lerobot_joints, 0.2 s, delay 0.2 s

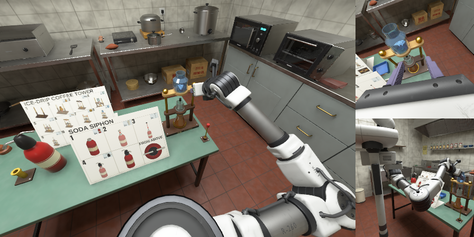R joints 87 81 -69 125 -113 65 31, 756 -170 1128, 81 8 -59, 10 -99 1, 56. Torso joints 683. Base. Head -7 46. Camera 250 -10 1476, 69 -8 -72, -12 -99 0
{"j1.pos": 87.5, "j2.pos": 80.8, "j3.pos": -68.7, "j4.pos": 124.7, "j5.pos": -112.5, "j6.pos": 65.5, "j7.pos": 30.8, "grip.pos": 51, "t1.pos": 682.7, "forward.pos": 0.0, "left.pos": 0.0, "turn_left.pos": 0.0, "pan.pos": -7.0, "tilt.pos": 45.8}

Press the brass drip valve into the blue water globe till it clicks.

{"j1.pos": 97.4, "j2.pos": 74.0, "j3.pos": -76.6, "j4.pos": 133.0, "j5.pos": -125.1, "j6.pos": 67.8, "j7.pos": 38.4, "grip.pos": 51, "t1.pos": 682.7, "forward.pos": 0.0, "left.pos": 0.0, "turn_left.pos": 0.0, "pan.pos": -7.1, "tilt.pos": 45.7}
